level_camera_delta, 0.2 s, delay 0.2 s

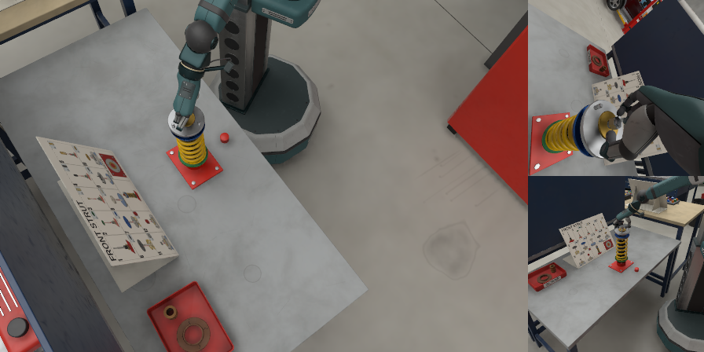R -155 1082 622, -20 98 5, -25 0 -97, 21, tips 17 22 107, 17 71 108, 6 44 70. Base. Camera 1372, 5 92 39, 100 -6 0

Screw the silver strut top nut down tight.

R501472502499501500498t500501500i500499500m500500504 B500500500
